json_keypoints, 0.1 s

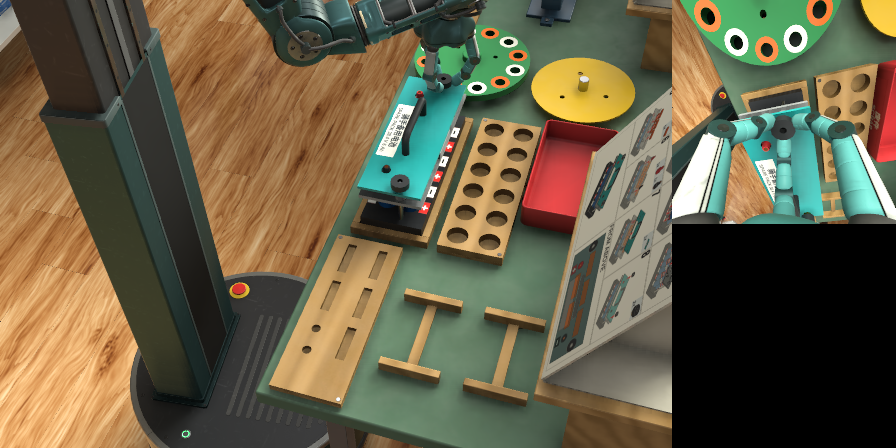R 395 212 121, 0 0 -100, 65 -76 0, 23, tips 0 -21 152, 17 10 152, -17 10 151. Base. Camera 563 -1014 1114, -21 64 -74, 97 22 -8
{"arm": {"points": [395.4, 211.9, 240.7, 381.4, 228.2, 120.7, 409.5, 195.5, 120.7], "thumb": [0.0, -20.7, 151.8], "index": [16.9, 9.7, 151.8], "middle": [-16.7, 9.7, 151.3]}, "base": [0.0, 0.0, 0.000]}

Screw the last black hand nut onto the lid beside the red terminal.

{"arm": {"points": [395.3, 212.3, 241.8, 389.8, 225.2, 121.8, 400.9, 199.2, 121.8], "thumb": [0.0, -8.7, 146.8], "index": [1.9, 0.7, 143.8], "middle": [-2.7, 1.7, 144.3]}, "base": [0.0, -0.1, 0.000]}
